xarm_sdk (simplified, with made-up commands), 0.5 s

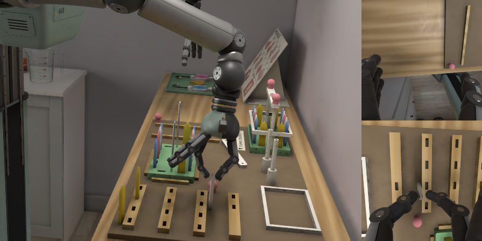R 640 -281 111, -3 -28 -96, -96 -24 11, 12, tips 0 -16 145, 23 99 132, 0 14 147, -23 103 129. L 407 426 228, 0 0 -100, 0 -100 0, 126, tips 0 76 145, 23 -74 147, 0 -74 147, -23 -74 147. Base. Camera 817 -1439 631, -21 92 -32, 97 24 7
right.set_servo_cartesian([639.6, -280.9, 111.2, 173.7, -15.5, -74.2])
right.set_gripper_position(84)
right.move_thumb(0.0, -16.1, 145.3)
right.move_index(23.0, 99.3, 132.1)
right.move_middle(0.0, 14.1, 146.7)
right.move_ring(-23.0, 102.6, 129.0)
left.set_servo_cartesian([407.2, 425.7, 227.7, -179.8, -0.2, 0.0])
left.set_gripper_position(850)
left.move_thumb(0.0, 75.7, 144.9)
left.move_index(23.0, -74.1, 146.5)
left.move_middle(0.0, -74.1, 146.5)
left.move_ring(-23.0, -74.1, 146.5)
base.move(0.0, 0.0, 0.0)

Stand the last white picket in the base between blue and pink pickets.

right.set_servo_cartesian([639.8, -281.4, 108.2, 173.9, -15.5, -74.2])
right.set_gripper_position(0)
right.move_thumb(0.0, -7.6, 143.9)
right.move_index(23.0, 102.3, 129.3)
right.move_middle(0.0, 4.6, 145.0)
right.move_ring(-23.0, 101.5, 129.6)
left.set_servo_cartesian([406.9, 425.6, 228.0, -179.7, -0.2, 0.0])
base.move(-0.1, 0.1, 0.0)
